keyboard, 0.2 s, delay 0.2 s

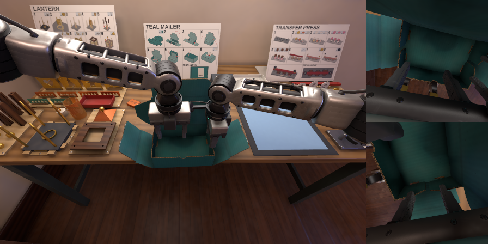R 101 435 318, 0 100 0, -5 0 100, 51. L -37 392 300, 0 100 1, 100 0 4, 69. Base. Head 3 48. Camera 1335, 0 74 67, 100 0 0

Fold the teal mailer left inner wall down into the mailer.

R> z2 L> a58 r1 s3 l2
